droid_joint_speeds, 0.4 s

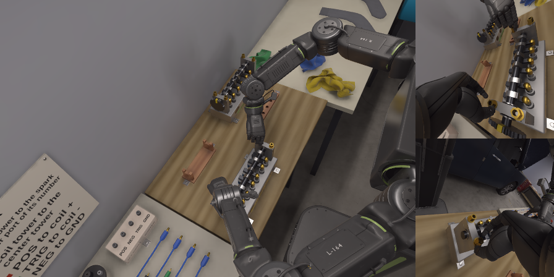R joints 82 25 -104 81 122 -60 -80, 472 -27 160, 2 -2 -100, -54 84 -3, 13, tips 13 21 104, 13 57 105, 6 36 62, -9 34 55, -18 33 50. L joints 93 62 -120 109 77 -29 8, 492 227 166, -3 2 -100, -73 69 3, 11, tips 14 -23 104, 13 -55 105, 5 -37 54, -9 -35 48, -19 -35 43. Torso joints 865. Base. Camera 274 560 1108, 33 -45 -83, -88 -46 -10

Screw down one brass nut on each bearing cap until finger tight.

[-0.01, -0.01, 0.00, -0.01, 0.00, 0.00, 0.00, 0.84, 0.000, 0.000, 0.000, 0.000, 0.000, 0.000, 0.000, 0.000, 0.000, 0.000, 0.000, 0.000, 0.000, 0.000, 0.000, 0.06, -0.01, -0.07, 0.00, 0.01, 0.03, 0.01, 0.84, 0.001, -0.004, 0.001, 0.000, 0.000, 0.000, 0.000, 0.003, 0.015, 0.000, -0.001, 0.008, -0.001, 0.003, 0.011, 0.001, 0.000, 0.000, 0.000]
